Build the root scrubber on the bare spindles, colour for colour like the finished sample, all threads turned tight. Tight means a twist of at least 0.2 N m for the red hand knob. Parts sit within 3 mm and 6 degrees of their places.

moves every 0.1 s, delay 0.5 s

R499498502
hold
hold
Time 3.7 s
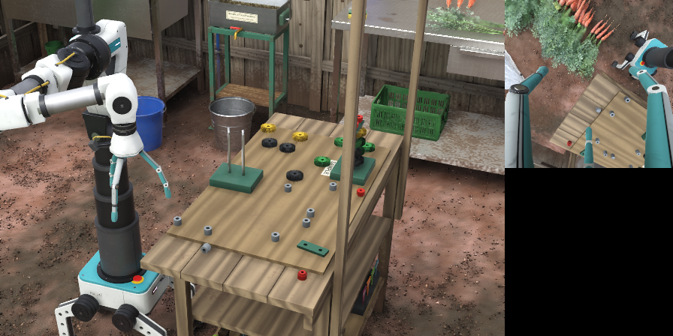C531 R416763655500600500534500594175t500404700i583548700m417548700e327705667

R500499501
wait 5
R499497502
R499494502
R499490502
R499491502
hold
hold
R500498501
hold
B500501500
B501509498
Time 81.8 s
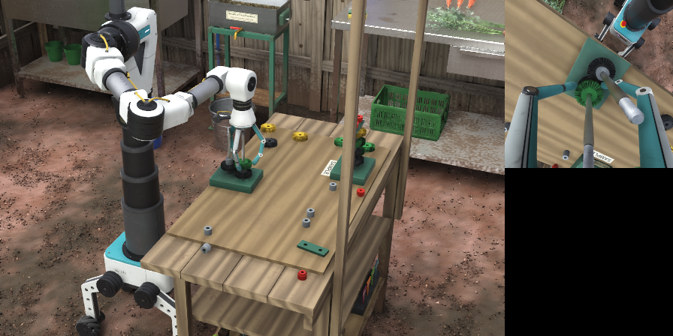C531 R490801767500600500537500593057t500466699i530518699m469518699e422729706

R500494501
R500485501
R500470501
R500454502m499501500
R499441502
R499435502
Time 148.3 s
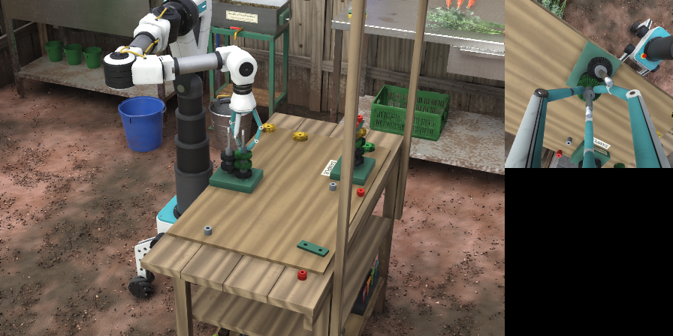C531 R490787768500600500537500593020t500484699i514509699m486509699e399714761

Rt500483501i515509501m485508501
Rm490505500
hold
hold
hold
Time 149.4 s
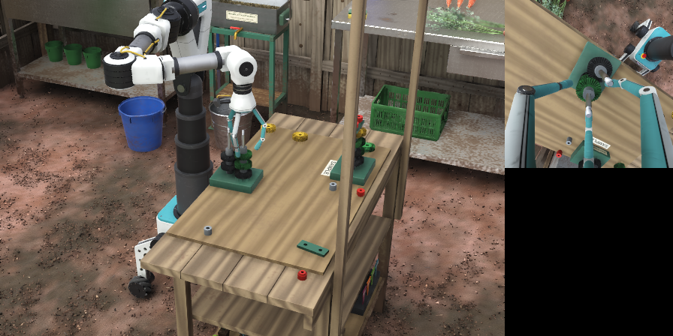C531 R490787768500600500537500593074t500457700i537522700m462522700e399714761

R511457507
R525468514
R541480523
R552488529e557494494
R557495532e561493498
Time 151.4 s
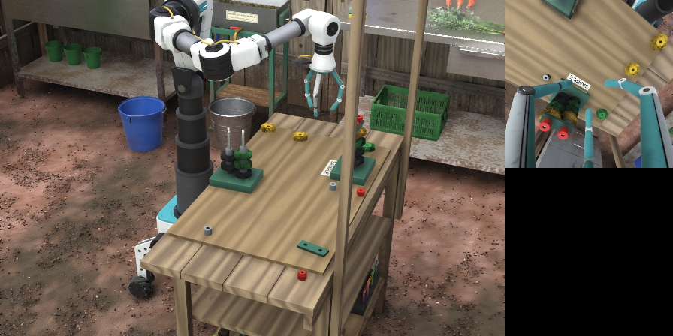C531 R555768801499600500537500593074t500457700i537522700m462522700e471711771

R548537527
R544541525
R538547522
R531550518
R520548512
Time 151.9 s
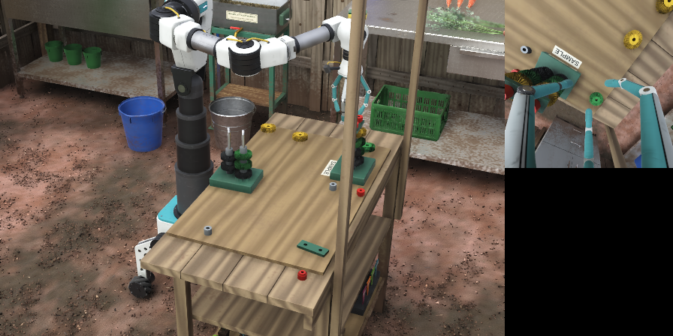C531 R580778813499600500537500593074t500457700i537522700m462522700e493715788

R511539507e510515528
R504526503
hold
hold
hold
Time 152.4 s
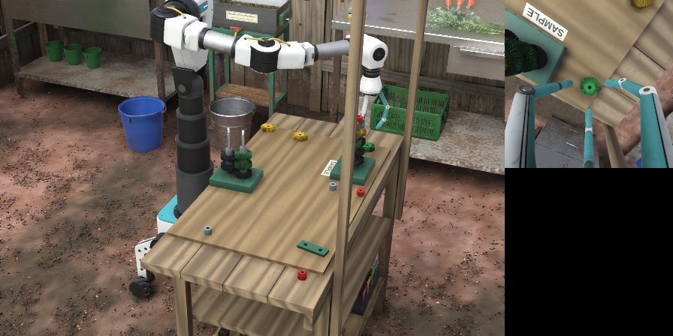C531 R600798823499600500537500593074t500457700i537522700m462522700e508723812

hold
hold
hold
R498499502
hold
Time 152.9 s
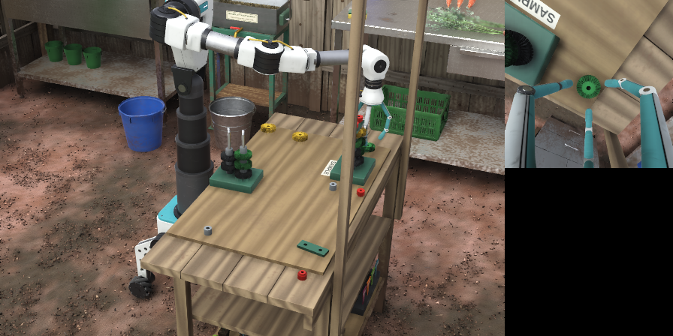C531 R603809825500600500537500593074t500457700i537522700m462522700e511727819

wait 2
R497507502
R496516502
R496521502
R498519502
R498512502
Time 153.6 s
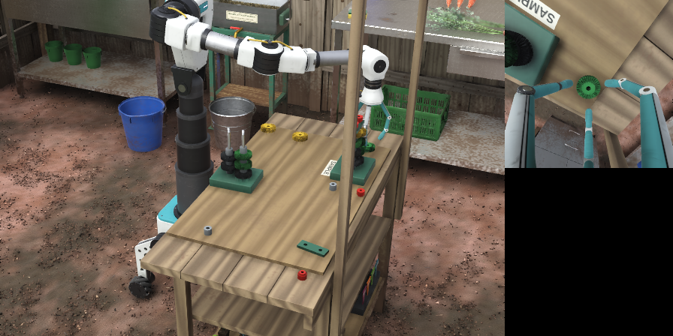C531 R603809825500600500537500593074t500457700i537522700m462522700e511728818

hold
hold
hold
hold
Rt500503500i497498500m503499500
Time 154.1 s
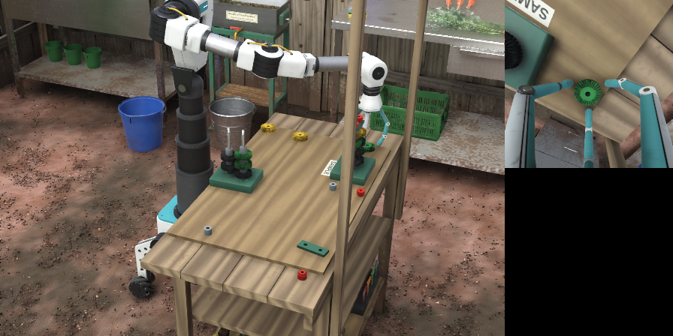C531 R602816825500600500537500593074t500457700i537522700m462522700e510731819

Rt500509500i493495500m507496500
Rt500501500i498499500m502499500
Rt500510498i487493497m513492497
Rt500503500i497499500m502499500
Rt500505500i496498500m504498500
Rt500509499i489493498m511493498
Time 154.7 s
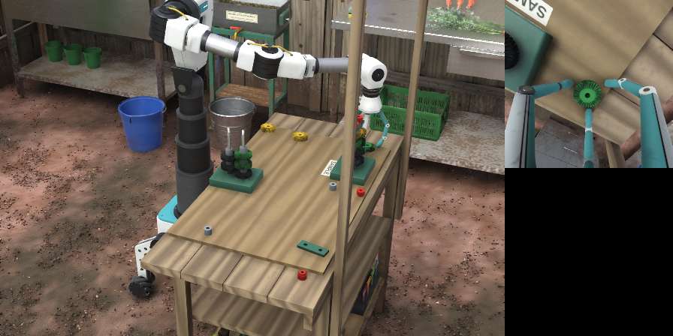C531 R602817825500600500537500593073t500457700i537522700m463521700e510732819

Rt500521494i472483491m528483491
R498497501t500528491i464479486m537478486
R493490499t500524493i469482489m532482489
R486481496t500519495i473484491m527484491
R474472490t500516496i476485492m524485492
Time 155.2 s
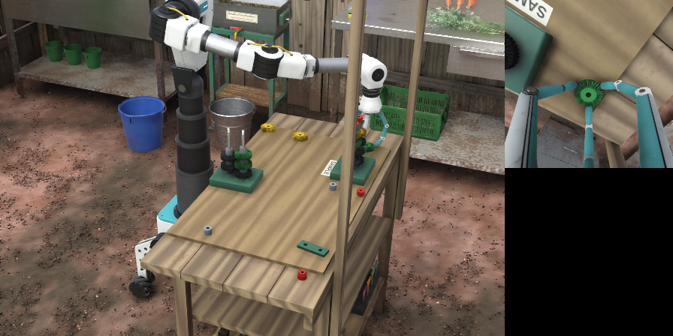C531 R602817825500600500537500593055t500466699i529517699m471517699e510732819

R462465484t500515497i477486493m523486493
R453462480t500515497i478487493m522487493e466487440
R449462479t500514497i479488493m521487494e462484443
R447464479
R447465479i479488494
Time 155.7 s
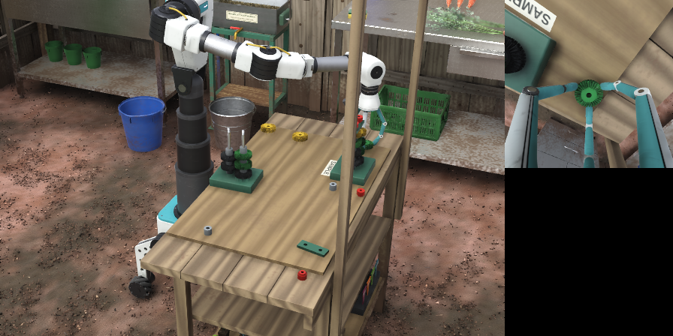C531 R599814824500600500537500593051t500468698i527517699m472517699e508731815

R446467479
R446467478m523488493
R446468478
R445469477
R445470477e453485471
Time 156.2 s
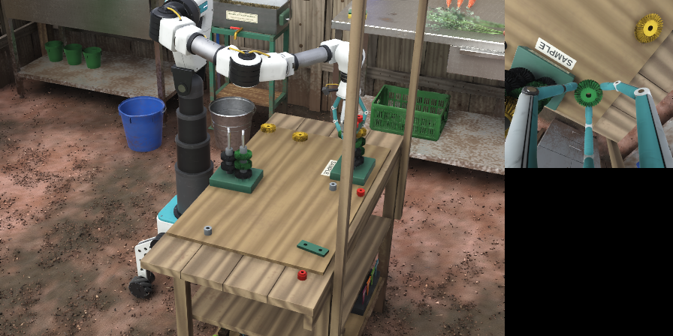C531 R579798815501600500537500593052t500468698i527516699m472516699e492725789

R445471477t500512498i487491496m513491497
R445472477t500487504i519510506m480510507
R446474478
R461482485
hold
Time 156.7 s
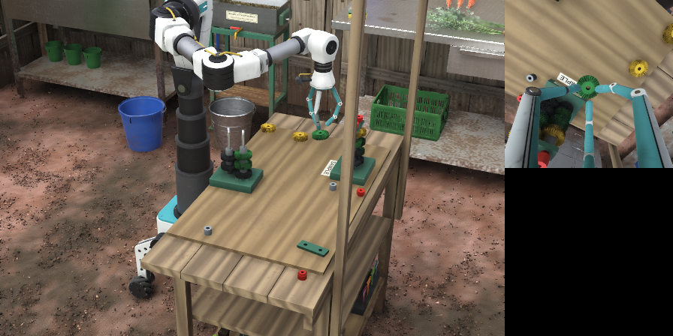C531 R555784805501600500537500593019t500479696i511507695m489507694e472720772

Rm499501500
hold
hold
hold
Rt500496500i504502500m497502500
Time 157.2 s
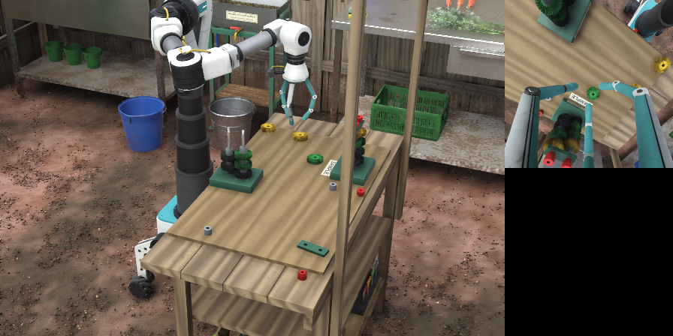C531 R533774796501600500537500593050t500468699i527515700m473515700e449715762

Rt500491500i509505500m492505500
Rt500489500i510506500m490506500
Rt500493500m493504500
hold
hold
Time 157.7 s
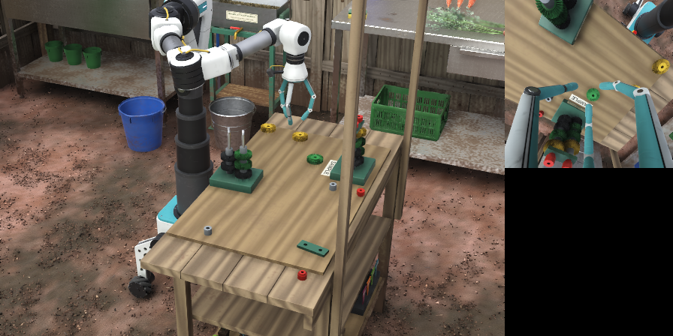C531 R533774795500600500537500593051t500468699i527516700m473516700e449715762

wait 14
R501508502
R503518503
R509530505
R516537508
R523543511
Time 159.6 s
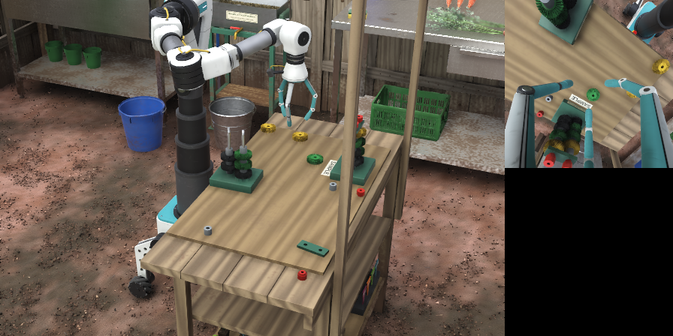C531 R533774795500600500537500593074t500457699i537522700m463521700e449715762

R528546513
R530546514
R530542514
R526536512e523515513
R522528510
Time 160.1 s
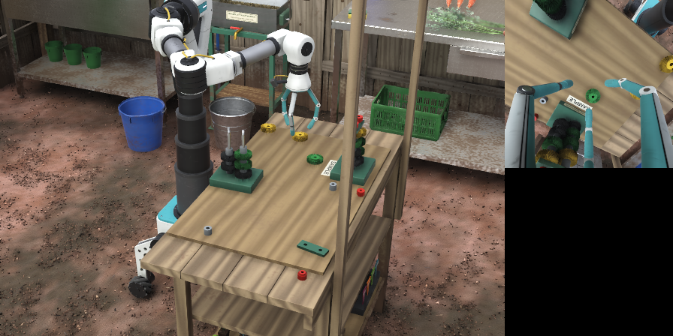C531 R537785797500600500537500593074t500457699i538522700m463521700e451719763

R515520507
R510513505
R505507504
hold
hold
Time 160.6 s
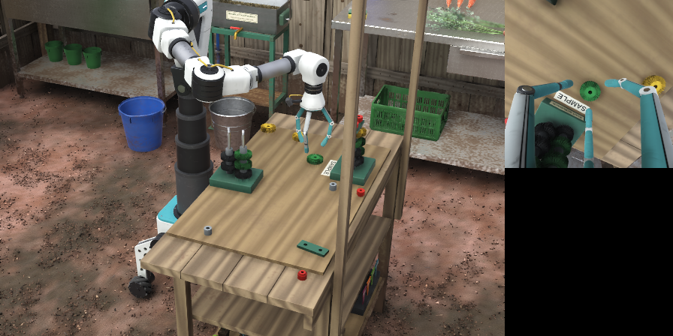C531 R550804802499600500537500593074t500457699i538522700m463522700e463728768

hold
R499507501
R500516502
R499521502
R500519502
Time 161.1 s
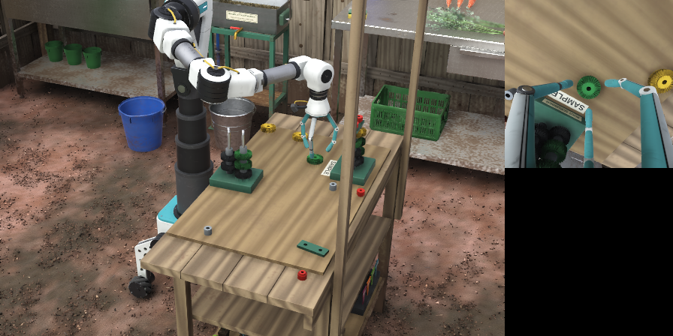C531 R554809803500600500537500593074t500457699i538522700m463522700e468731771

R500511501
hold
hold
R499499502
hold
Rt500503500i497498500m502499500
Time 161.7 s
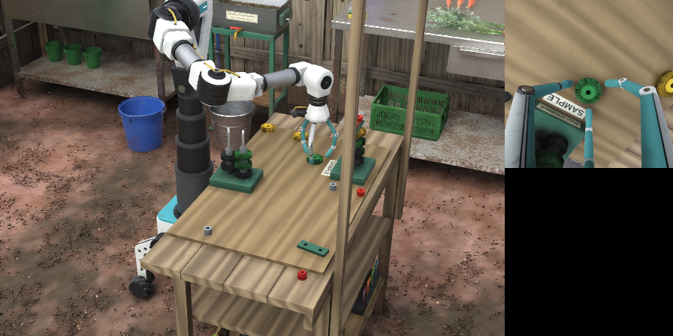C531 R554815803500600500537500593074t500457699i538522700m463522700e468734772

Rt500508500i493496500m507496500
Rt500501500i498499500m502499500
Rt500510498i487493497m513492497
Rt500502500i498499500m502499500
Rt500504500i496498500m504498500
Rt500507499i490494498m510494498
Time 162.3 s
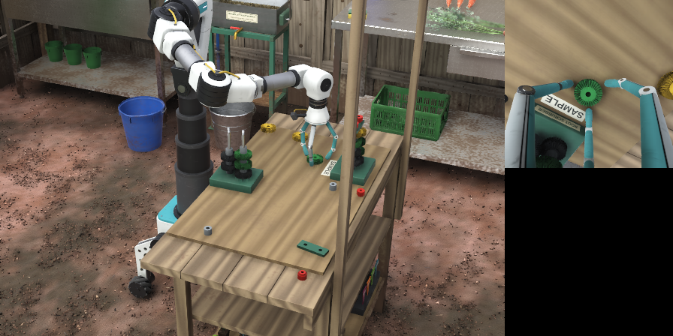C531 R554817804500600500537500593073t500458699i537521700m463521700e468734772

Rt500521495i473484492m527484492
R499497501t500532490i461477484m539477484
R496489499t500528492i465479487m535480487
R490479497t500524494i469481489m532482489
R480466493t500521495i472483490m528483490
R469457489t500519495i474484491m526484491
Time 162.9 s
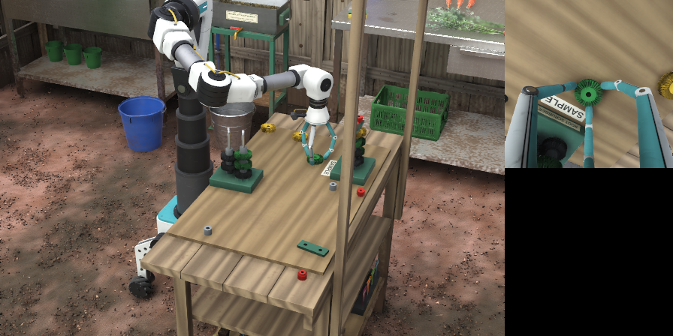C531 R554817804500600500537500593055t500465699i529517699m471517699e468734772

R462452485t500518496i475485492m525485492e463475479
R457451483i476485492m524486492
R455453482t500517496
R454454482
R453455481
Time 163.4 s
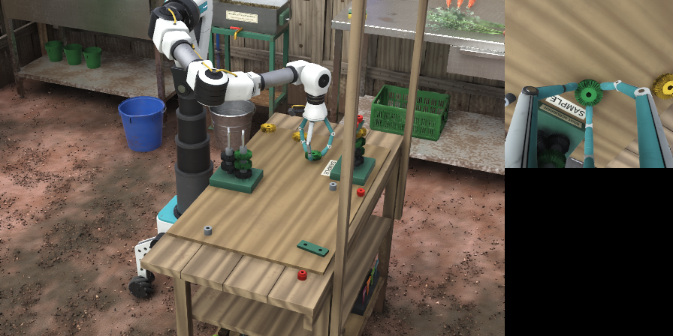C531 R551811802500600500537500593051t500468698i527516699m473516699e464732770

R452457481
R451458481
R450460480
R449462480
R448464479
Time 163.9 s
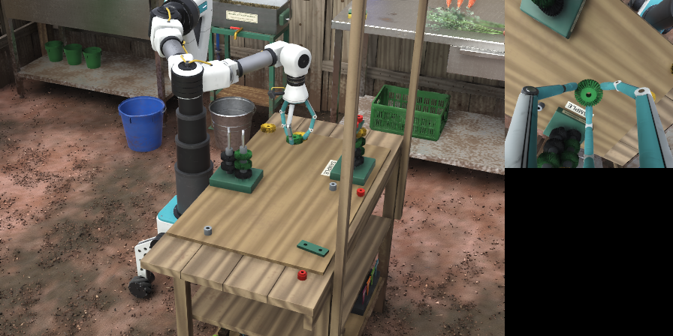C531 R534793795501600500537500593051t500468698i527516699m473516699e446722761

R446467478
R444472478
R444482478
R446492479
R457503484
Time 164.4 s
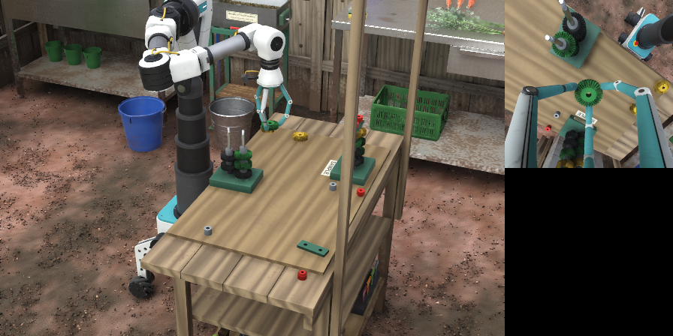C531 R510773785501600500537500593051t500468698i527516699m473516699e424714758

R471509490
R486509496
hold
hold
hold
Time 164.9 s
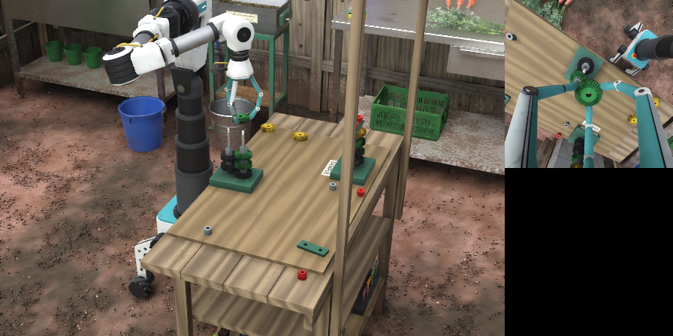C531 R486763775501600500537500593051t500468698i527516699m473516699e397710761

hold
hold
R500498501
hold
hold
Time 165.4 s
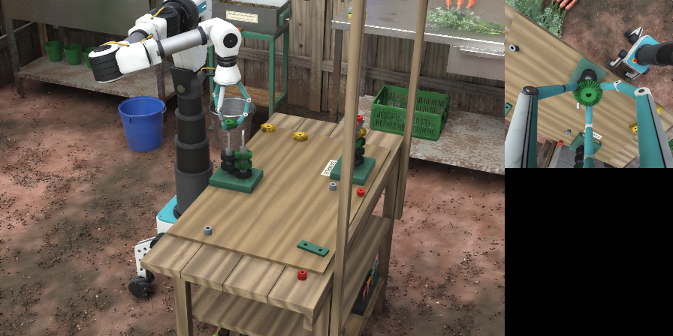C531 R479766772500600500537500593051t500468698i527516699m473516699e389709764

R500500501
R500501502
R500503502
R500504502
R500505502
R499506502
R499506502
R499506502
R500505502
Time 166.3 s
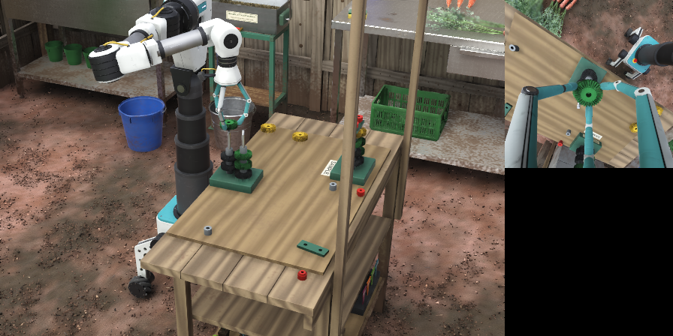C531 R479767772500600500537500593051t500468698i527516699m473516699e389710764

R500505501
R500505501
R500506502
R499505502
R499503502
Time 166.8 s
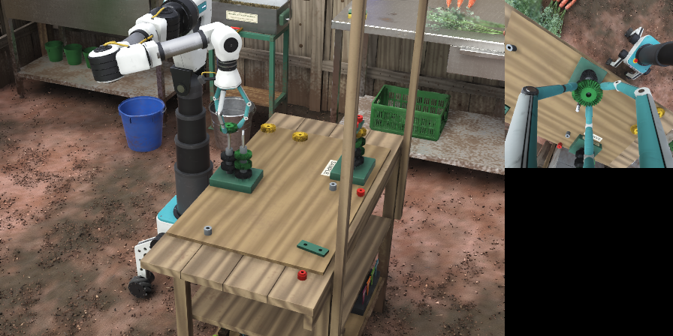C531 R479770772500600500537500593051t500468698i527516699m473516699e389710764

hold
Rt500517497i475485492m525485492
hold
hold
R500507502i476486492m524486492
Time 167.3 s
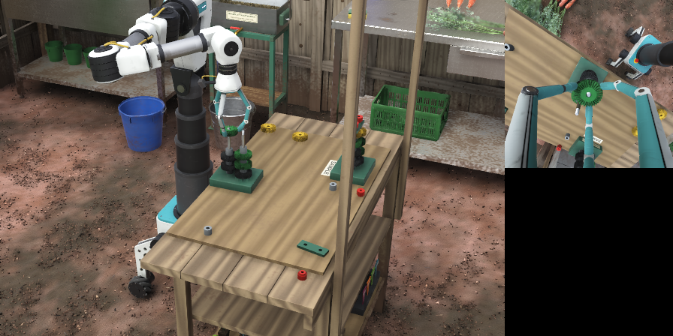C531 R479773772500600500537500593051t500467698i527516699m473516699e388710764

R500517502
R500527502t500517497i477487493m523487493
R499530501m522487493
R499526501
R500519502t500516496i478487493
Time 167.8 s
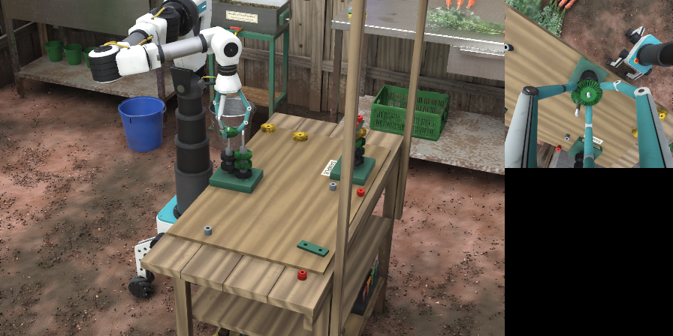C531 R479773772500600500537500593051t500467698i527516699m473516699e388710764

R500511502t500515497i479487494m521488494
Ri479488494
hold
Ri480488494m520488494
Rt500514497
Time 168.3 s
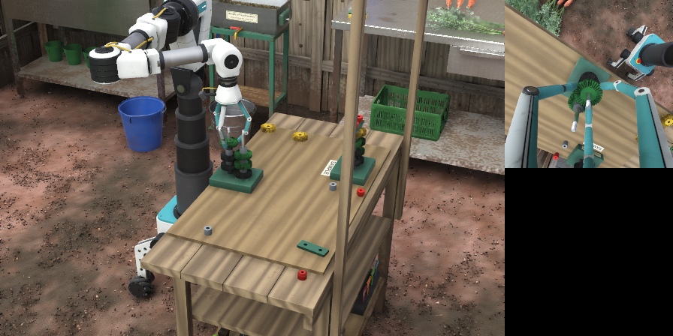C531 R479783772500600500537500593051t500467699i527516699m473516699e388711764

Rt500511498i485491496m515491496
Rt500504499i495497499m505497499
R499497501t500499500i500501500m499500500
R499489501t500499500i501501500m499501500
R500478502t500498500i501501500m499501500
R500462502t500498500i502501500m499501500
R500450502t500495500i506503500m495503500
R499447501
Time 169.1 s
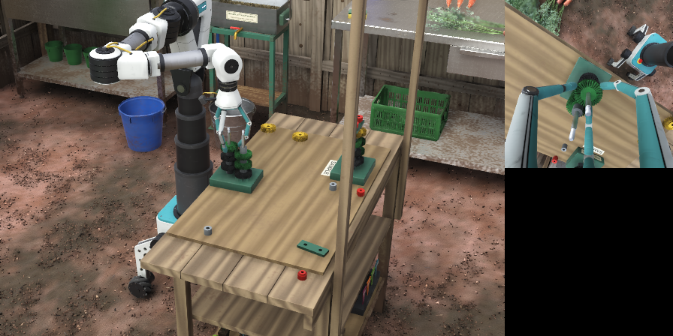C531 R479787772500600500537500593052t500466699i528516699m472516699e388711764

R499452497
R496468486t500499501m498501501
R494485472
R491504457
R490517448
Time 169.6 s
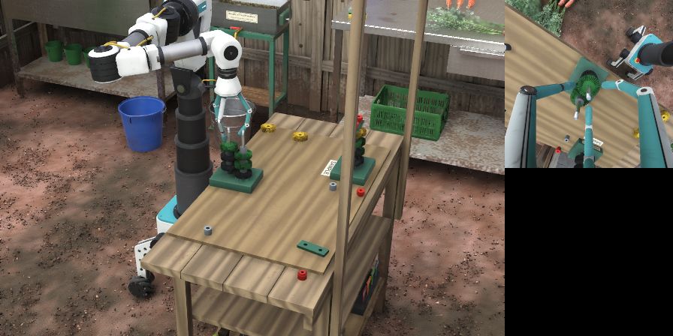C531 R479776772500600500537500593060t500463699i531518699m469518699e388710764

R489526445
R488530445e491503502
R489531446e495504501
R489532446e499504499
R489533447e503503498
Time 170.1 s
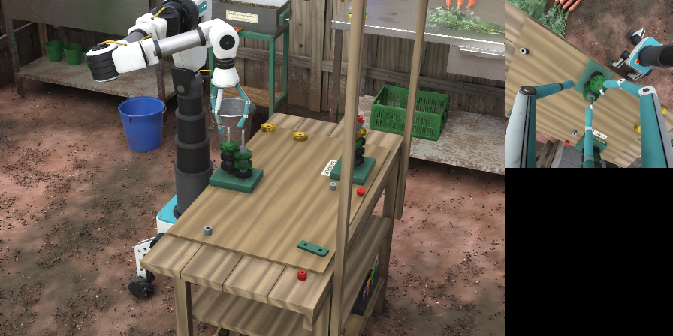C531 R477765761500600501537499593068t500459700i535520699m465520700e387709765

R489535448
R490535448
R490536448
R490535448
R490536450
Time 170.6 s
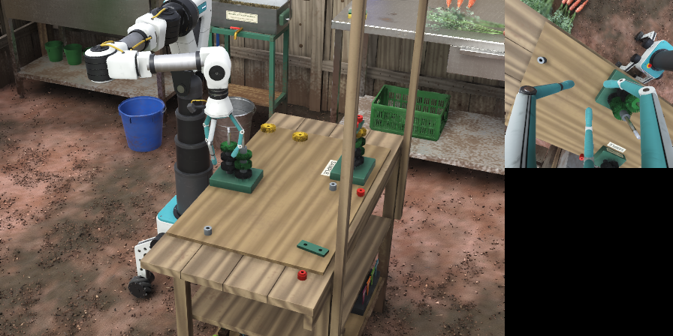C531 R472779736500600501537499593068t500459700i535520699m465520700e385710766

R490535451
R491532455
R492526464
R494518475
R496509487
